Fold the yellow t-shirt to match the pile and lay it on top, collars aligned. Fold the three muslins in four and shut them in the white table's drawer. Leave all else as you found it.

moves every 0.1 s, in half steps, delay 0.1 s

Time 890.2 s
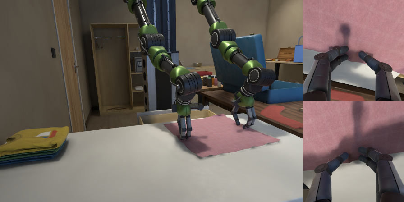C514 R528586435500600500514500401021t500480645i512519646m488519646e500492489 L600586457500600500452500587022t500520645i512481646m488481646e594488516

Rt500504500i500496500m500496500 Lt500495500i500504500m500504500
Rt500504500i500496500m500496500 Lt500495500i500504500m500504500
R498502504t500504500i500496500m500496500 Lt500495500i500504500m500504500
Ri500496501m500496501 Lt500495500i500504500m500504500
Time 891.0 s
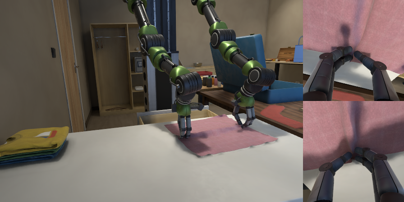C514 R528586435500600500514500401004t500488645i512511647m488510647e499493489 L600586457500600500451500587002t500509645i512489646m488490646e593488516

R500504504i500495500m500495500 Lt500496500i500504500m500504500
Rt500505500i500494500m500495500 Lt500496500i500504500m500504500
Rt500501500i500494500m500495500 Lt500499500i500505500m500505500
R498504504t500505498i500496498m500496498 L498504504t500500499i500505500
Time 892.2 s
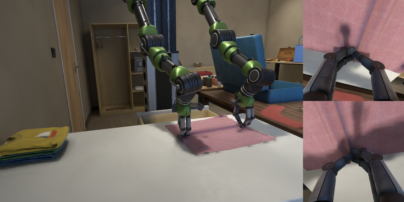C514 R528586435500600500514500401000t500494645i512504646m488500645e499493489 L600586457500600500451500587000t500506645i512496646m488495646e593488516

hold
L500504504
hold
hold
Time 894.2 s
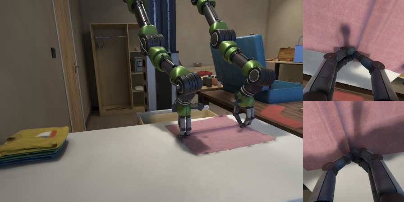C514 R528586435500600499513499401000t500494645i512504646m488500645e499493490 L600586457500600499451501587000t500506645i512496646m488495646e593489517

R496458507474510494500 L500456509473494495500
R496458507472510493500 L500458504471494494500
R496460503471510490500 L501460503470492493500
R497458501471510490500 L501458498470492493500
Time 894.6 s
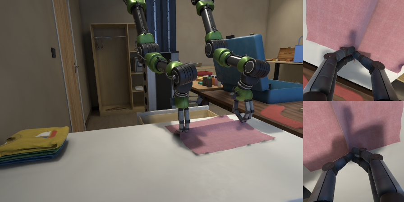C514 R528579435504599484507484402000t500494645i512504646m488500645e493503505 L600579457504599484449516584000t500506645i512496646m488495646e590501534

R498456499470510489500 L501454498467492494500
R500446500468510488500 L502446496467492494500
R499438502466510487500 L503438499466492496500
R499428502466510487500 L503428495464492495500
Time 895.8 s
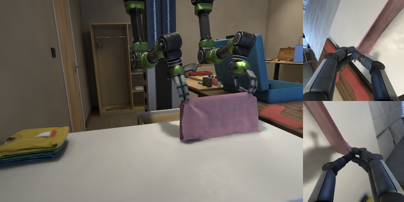C514 R529545430516576437484439422000t500494645i512504646m488500645e483511528 L602545449515576437442558557000t500506645i512496646m488495646e586510557

R509470460491504495500 L510470458491500500500
R509482455 L512480454494500499500
R510488454 L512486450
R511490452 L513490448
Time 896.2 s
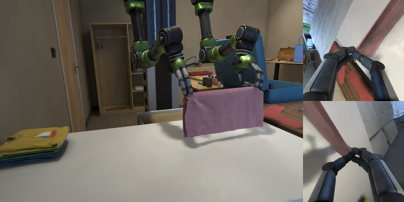C514 R531539422516572433480436426000t500494645i512504646m488500645e485510523 L604539441516572433442562553000t500506645i512496646m488495646e587508551

R510494454 L512494450
R507496470 L509496469
L505498487
hold
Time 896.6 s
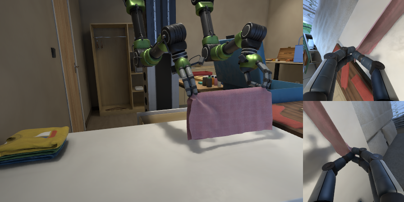C514 R533538414516572433480436426000t500494645i512504646m488500645e488508516 L606538432516572433442562552000t500506645i512496646m488495646e589505543

R498496504
hold
hold
hold
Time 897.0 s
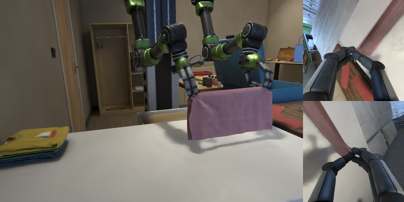C514 R533538414516572433480436426000t500494645i512504646m488500645e488508516 L606537432516572432442563552000t500506645i512496646m488495646e589505543

hold
hold
hold
hold
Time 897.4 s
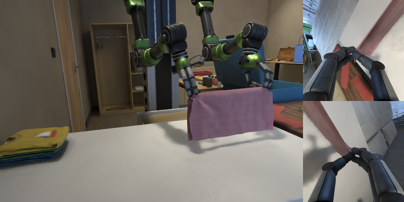C514 R533538414516572433480436426000t500494645i512504646m488500645e488508516 L606538432516572432442562552000t500506645i512496646m488495646e589505543

hold
hold
hold
hold
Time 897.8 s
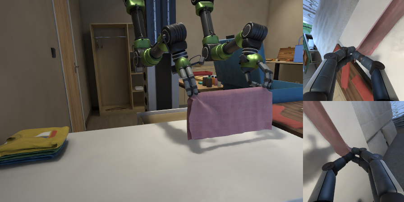C514 R533538414516572433480436426000t500494645i512504646m488500645e488508516 L606538432516572432442563552000t500506645i512496646m488495646e589505543

hold
hold
hold
hold
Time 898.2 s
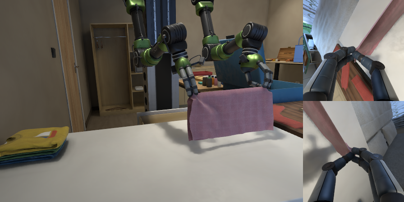C514 R533538414516572433480436426000t500494645i512504646m488500645e488508516 L606538432516572432442563552000t500506645i512496646m488495646e589505543

hold
hold
R499516502502500501500 L498516504504500500500
R500532504506500501500 L497532505508500502500
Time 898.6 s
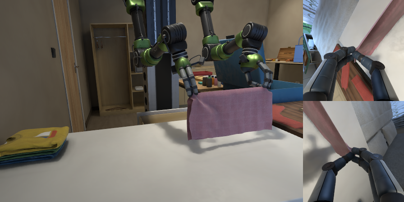C514 R533538414516572433480436426000t500494645i512504646m488500645e488508516 L606538432516572432442563552000t500506645i512496646m488495646e589505543

R498542508508500502500 L495542509510498503500
R498542513510498503500 L496542512510498503500
R495538522508498502500 L494536521508500502500
R493532532506500501500 L491532531
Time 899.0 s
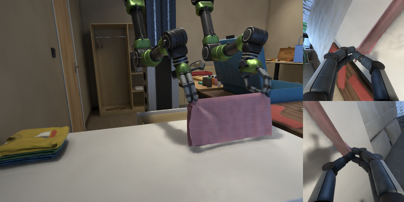C514 R533544415516575436480439423000t500494645i512504646m488500645e488508516 L606544433516576437441559555000t500506645i512496646m488495646e589505542

R489526544 L488526546504500502500
R486522554502500501500 L486522554
R485516560502500501500 L485516560504500502500
R484514562504500502500 L485514560
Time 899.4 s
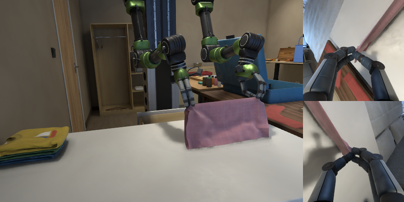C514 R531550421515577438481441422000t500494645i512504646m488500645e486509521 L604550440515578439440557557000t500506645i512496646m488495646e588507548

R484514562 L487512561503500499500
R484514562504500500500 L487516561503500499500
R485520560504500500500 L485520560504500500500
R486524558504500500500 L485526560506500501500
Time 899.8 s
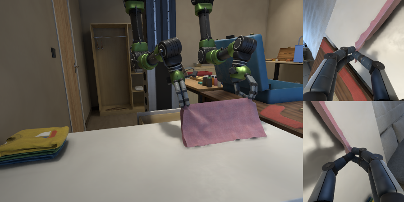C514 R529553432515578440481442420000t500494645i512504646m488500645e482511530 L601552450515579440440556558000t500506645i512496646m488495646e585510558

R486532558504500500500 L486530558506500501500
R487536556506500501500 L487536556505500503500
R486540554506500501500 L486538554505500503500
R486540554505500503500 L486540554506500501500
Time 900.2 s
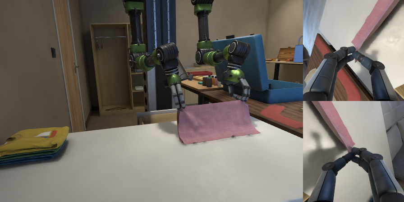C514 R526558443515580442481445419000t500494645i512504646m488500645e478512538 L599558461514581443440553560000t500505645i512496646m488495646e584511566

R486540554506500501500 L487540552506500501500
R487538552508500502500 L487540552508500502500
R488538550508500502500 L488540550508500502500
R487538547508500502500 L489538548508500502500
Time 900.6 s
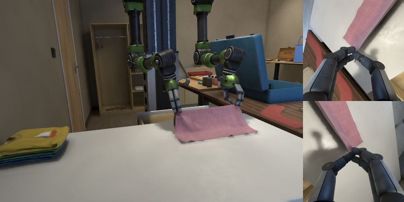C514 R524565452514583446482448416000t500494644i512504646m488500645e475512545 L596565470514583446439550562000t500505645i512496646m488495646e582512574

R488538546508500502500 L490538546508500502500
R488536546508500502500 L490536546508500502500
R489534544508500502500 L488534546508500502500
R489532544508500502500 L489532544508500502500
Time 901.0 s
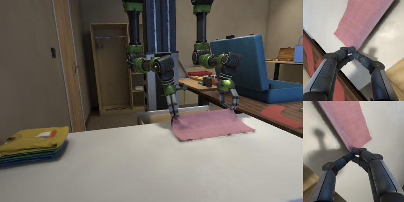C514 R522572460513586450483452414000t500494644i512504646m488500645e473512550 L594573478513586450439546564000t500505645i512496646m488495646e581512579

R490530542508500502500 L490530542508500502500
R490528542508500502500 L491528540508500502500
R490526537508500502500 L492526538508500502500
R492524534508500502500 L492522534508500502500
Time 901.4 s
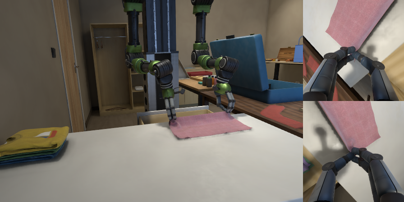C514 R520578468511588454483456412000t500494644i512504646m488500645e471511553 L592578486512588455438542567000t500505645i512496646m488495646e580512583

R493516523 L494514524
hold
Lt500477487
hold
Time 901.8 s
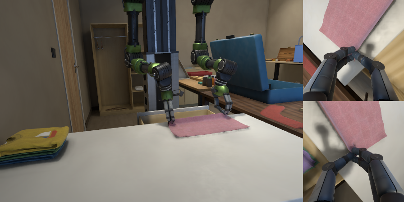C514 R519582472511590457484459410000t500494644i512504646m488500645e470511555 L591582490511590458438539568000t500505645i512496646m488495646e580512586

hold
R499498502
R499498506t500518489i500485492m500489493 L499498506t500482490i500513493m500514493
R498498513t500503496i500500497m500503498 L497498510t500497496i500500497m500500497
R496498516t500487500i500512499m500517501 L497498514t500514500i500487500m500487500
R496498516t500482501i500513500 L496498516t500517501i500486500m500486501
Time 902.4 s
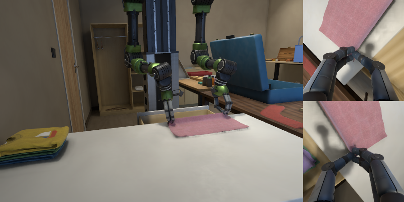C514 R519582473510590457484459410000t500494643i512505645m488502644e469511556 L591582491511590458438539568000t500506644i512494645m488494645e579512586

R495498515t500480503i500519502m500518503 L496498516t500519502i500482502m500483502
R497498514t500490501i500512501 L495498513t500509501i500489501m500490501
R497498514t500497501 L495498513i500495500
R497498514i500502500m500503500 L495498513i500499500m500499500
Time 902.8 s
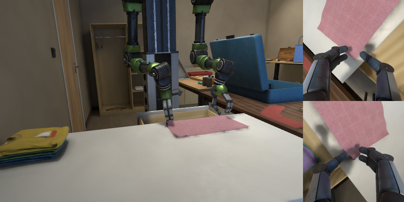C514 R518581476510590457484459410029t500475645i512522646m488521647e468510558 L590581494511590458438539568030t500524645i512477647m488477647e579511589

Rt500501500 L496498512
hold
R499498502
R499498502
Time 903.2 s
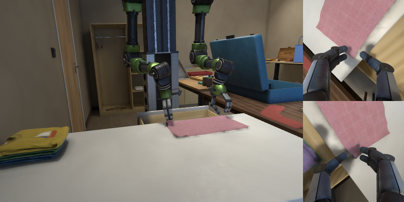C514 R518581477511590457484459410030t500476645i512523646m488523647e467510559 L590581495511590458438539568030t500524645i512477646m488477647e579511590

hold
R499496502t500495500i500504500m500505500 L500496500t500504500i500495500m500496500
R499482502500508496500t500489500i500510500m500511500 L501480503498494504500t500511500i500489500m500489500
R498464504502516492500i500510500 L502464505496486507500
R500456504504522488500 L501456507495480509500
R501456503504526488500 L499458506497478510500
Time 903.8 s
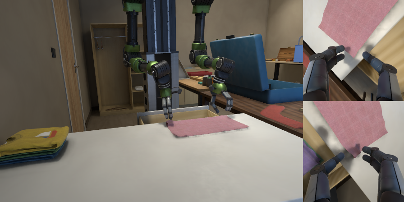C514 R518578477511590457479460411047t500467645i512531646m488531647e467510560 L590578495511590458435538565047t500533645i512469647m488469647e578511591

R503464495507528490500 L497466501499476511500
R507472486510530489500 L496474498503474513500
R515476470513530491500 L491480495506472514500
R520478456513532491500 L488480494506470514500
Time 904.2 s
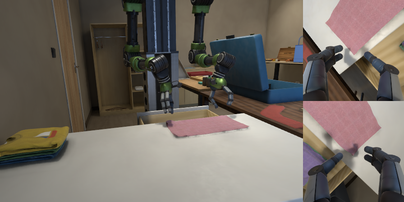C514 R518572476510591459462466414051t500465645i512534646m488534647e467510561 L590572496511590459424534555052t500535645i512466647m488466647e578511593

R526480444513532491500 L484484492506468514500
R530484437514534489500 L479486492506466514500
R535486435516534490500 L476488490507466517500
R537488436516534490500 L474490489507466517500
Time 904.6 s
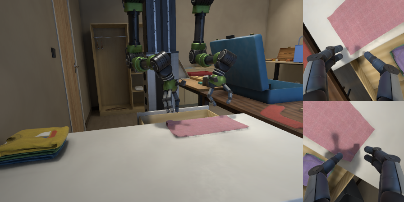C514 R522568467507594466443476421051t500465645i512534646m488534647e473511551 L587569494510593465412525539052t500535645i512466647m488466647e578511591

R538492443518534491500 L472494488507464517500
R540496448517534493500 L471498487508464515500
R543498455518534496500 L465500485507464513500
R550502460519534498500 L462502483508464511500
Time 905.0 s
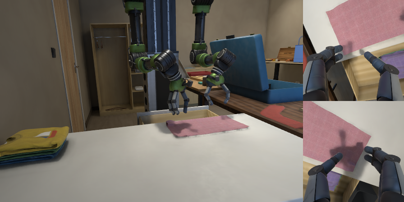C514 R529567456506597475426487433052t500465645i512534646m488534647e479512538 L582568492508595471403514520052t500535645i512466647m488466647e579511590

R554504465521534499500 L458504481510466512500
R558506469521534499500 L455504479510466512500
R560506475521532499500 L453506478510466512500
R560508484518530500500 L451506477508466511500
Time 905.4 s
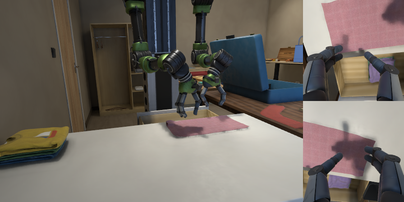C514 R539568450502599487414495450052t500465645i512534646m488534647e485510526 L575569489507598479400507498052t500535645i512466647m488466647e580512587

R558510492518528500500 L452510480508470511500
R556514500515524501500 L451512482507474508500
R557520507513520500500 L449518481508478506500
R560526510511516501500 L447524480506480505500
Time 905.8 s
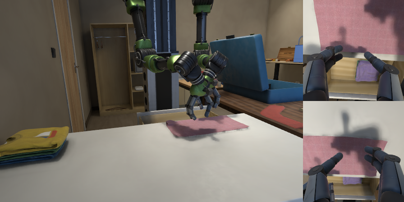C514 R550570447500600499406499465052t500465645i512534646m488534647e491508517 L566571484504599486402501479052t500535645i512466647m488466647e581512583

R561530513511514501500 L447528480506482505500
R557530511508512502500 L451528482506484505500
R537520510 L468520488
R517508506
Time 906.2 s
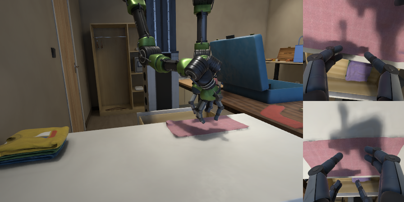C514 R560576449498600506403500474052t500465645i512534646m488534647e497505512 L557576481503600491405500468052t500535645i512466647m488466647e581512577

R504500505
L498498504
R499498502500500500500
hold
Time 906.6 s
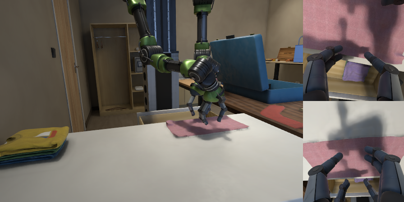C514 R563577450498600506403500476052t500465645i512534646m488534647e498505512 L555577480502600492406499466052t500535645i512466647m488466647e581512576

hold
hold
hold
R498512504 L499514502500498500500
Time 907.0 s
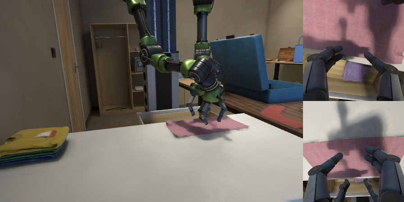C514 R563577450498600506403500476052t500465645i512534646m488534647e498504512 L555577480502600492406499466052t500535645i512466647m488466647e581512576

R497526505 L497528501502498501500
R497538505 L497538501
R498536504499500497500 L497536501502500501500
R498526504 L499524502
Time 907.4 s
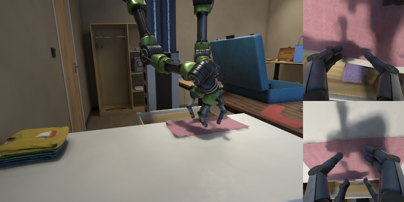C514 R562581450498600507403500476052t500465645i512534646m488534647e498504511 L555581480502600492406499465052t500535645i512466647m488466647e581512575

hold
L499502502
hold
hold
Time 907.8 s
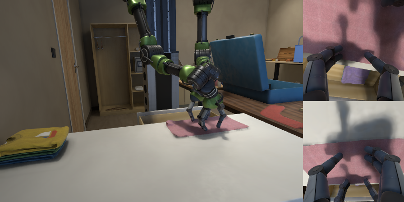C514 R562584450499600506403501476052t500465645i512534646m488534647e498504511 L555584480502600493406499466052t500535645i512466647m488466647e581512574

hold
R499502502 L499500502
R499504502 L499504502
R501506503 L499506502
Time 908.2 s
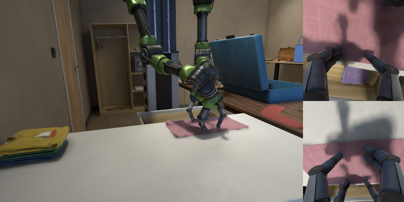C514 R562585451499600506403501476052t500465645i512534646m488534647e498504511 L555584480502600493406499466052t500535645i512466647m488466647e581512574

R501506503 L499506502
R499506502 L500504500
R499506502 L500504500
R499506502 L500506500
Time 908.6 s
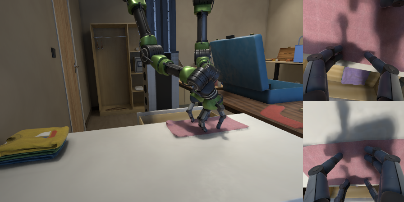C514 R562586451499600506403501476051t500465645i512534646m488534647e499504511 L555586480502600493406499466052t500535645i512466647m488466647e581512574

R498508504 L499506502
Ri500500501
hold
hold
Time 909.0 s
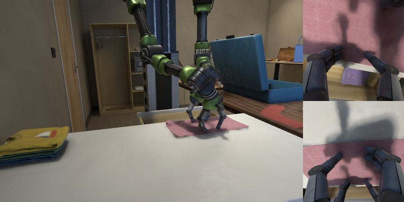C514 R562586451499600506403500476052t500465645i512534646m488534647e499504510 L555586480502600493406500466052t500535645i512466647m488466646e581512573

Rt500505500i500496501m500495500 Lt500495500i500505500m500505500
L499504502500500500500
R499504502t500505500m500495500 Lt500495500i500505500
Rt500505500i500496501m500495500 Lt500495500i500505500m500504501
Rt500505500i500496501m500495500 Lt500495500i500505500m500504501
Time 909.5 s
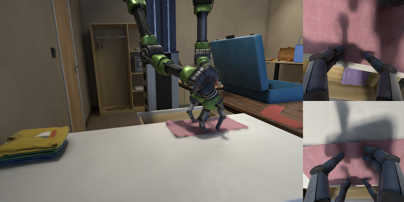C514 R562586451499600506403500476044t500470645i512533646m488529647e499504510 L555586480502600493406500466044t500530645i512471647m488468646e581512573

Rt500505500i500500501m500495500 L499504502t500495500i500505500m500504501
Rt500505500i500501500m500495500 Lt500495500i500505500m500505500
Rt500505500m500495500 Lt500495500i500505500
Rt500505500m500494500 L499504502t500495500i500505500m500505500
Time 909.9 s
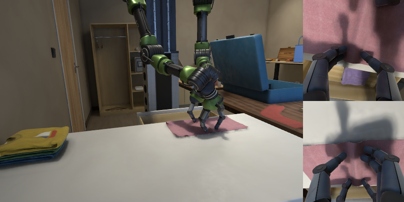C514 R562586451499600506403500476035t500476645i512532646m488523647e499504510 L555586480503600493406500466033t500524645i512477647m488471646e581512573

Rt500505500m500494500 Lt500495500i500505500
Rt500505500m500494500 Lt500495500i500505500m500504501
Rt500505500i500501501m500494500 Lt500495500i500505500m500504501
Rt500505500m500494500 Lt500495500i500505500m500504501
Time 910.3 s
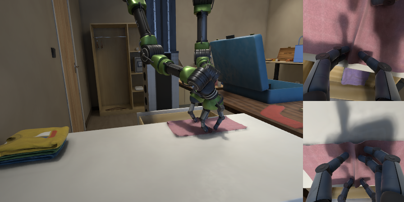C514 R563586451499600506403500476027t500481645i512533646m488517647e499504510 L555586480502600493406500466023t500519646i512483647m488475646e581512573

Rt500505500m500494500 Lt500495500i500505500m500505500
Rt500505500m500493499 Lt500495500i500505500m500505500
Rt500505500m500493499 Lt500495500i500505500m500505500
Rt500505500m500493499 L501506503t500495500i500505500m500504500
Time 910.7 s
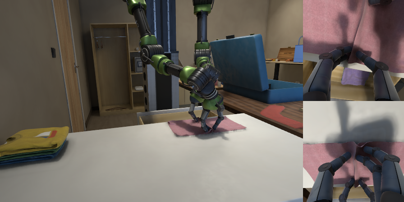C514 R563586451499600506403500476018t500487646i512532646m488512647e499504510 L555586480502600493406500466012t500513646i512488647m488479646e581512573

Rt500505500m500494500 Lt500495500i500505500m500504500
Rt500505500m500494500 Lt500495500i500506500m500504501
Rt500505500m500493499 L500504504t500499500i500506500m500504501
Rm500497499 L500506504i500507499m500505500
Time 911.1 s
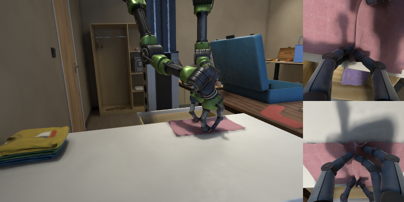C514 R563586451499600506403501476012t500491646i512532646m488508648e499504510 L555586479502600493406499466004t500509646i512492648m488483647e581512573

Rt500510495i500492499m500490495 Li500508499m500506500
R496506503t500519490i500484497m500482492 Li500504499m500506500
Rt500524485i500480495m500477488 L498506504
L498504504t500499499m500506499
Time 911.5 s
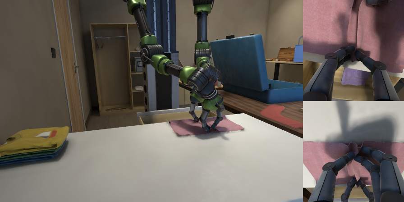C514 R562586451499600506403501476003t500496644i512523645m488507647e499504510 L555586480502600493406500465003t500511646i512495648m488488647e581512573

Rt500521487i500490497m500477489 Lm500506499
hold
Lm500505500
R499504502 L498506504m500505500
Lm500506500
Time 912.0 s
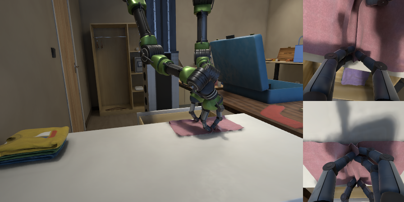C514 R562586451499600506403501476000t500496644i512518644m488507647e499504510 L555586480502600493406500466002t500512646i512495648m488492647e581512573

R499506502 Lt500494498i500507497m500504498
Lt500484493i500514493m500511495
L500504504t500476487i500520489m500517491
R499504502 L500504504t500475486i500522488m500519490
hold
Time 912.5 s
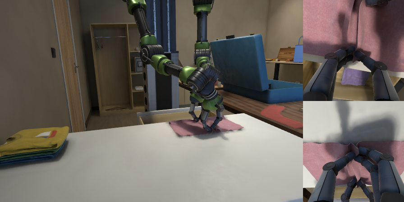C514 R562586451499600506403501476000t500496644i512518644m488507647e499504510 L555586479502600493406500466000t500511646i512496647m488494647e581512573

L500506504
hold
hold
hold
hold
hold
hold
R499506502
hold
hold
R499504502
hold
hold
hold
hold
hold
hold
R499506502
hold
hold
R499504502
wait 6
R501492503 L500492504
R501478503497500501500 L500478504500500500500
R500466500 L498468504498500499500
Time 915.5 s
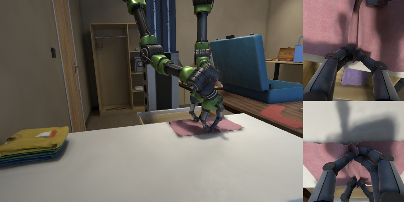C514 R562586451499600506403501476000t500497644i512518644m488507647e499504511 L555586480502600493406499465000t500511645i512496647m488494646e581512574

R500460500t500520488 L498462504
R500458500497502501500m500476488 L497460505
R499458502 L498460504497500501500m500517491
R500458500496500498500m500475488 L498460504
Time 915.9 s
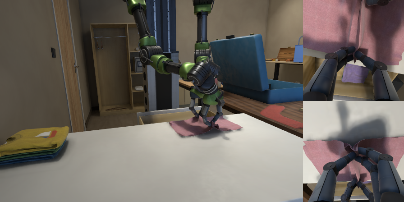C514 R562580451499600505403500476000t500498643i512516643m488508648e497505513 L555579480502600492406500465000t500510645i512496647m488495646e581512575

R500462500 L499464502
R500474500498500499500 L501474503498502499500
R500486500i500494498
hold
